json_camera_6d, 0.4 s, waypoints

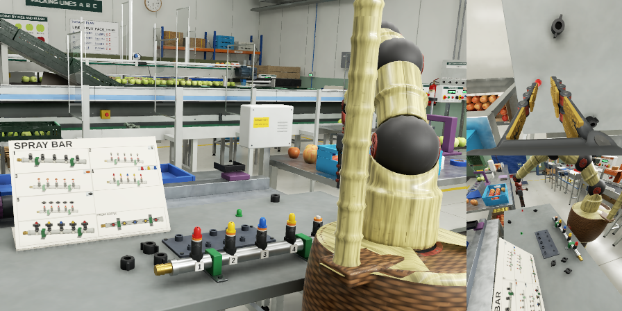R 406 99 1707, -5 98 17, -87 4 -49, 30. Base. Camera 1337, 4 -98 -18
{"arm": {"position": [0.406, 0.099, 1.707], "rotation": [0.492, 0.169, -0.854, -0.869, 0.042, -0.493], "gripper": 0.030}, "base": [0.000, 0.000, 0.000]}

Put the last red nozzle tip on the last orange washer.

{"arm": {"position": [0.419, 0.124, 1.742], "rotation": [0.493, 0.177, -0.852, -0.869, 0.053, -0.492], "gripper": 0.030}, "base": [0.000, 0.000, 0.000]}
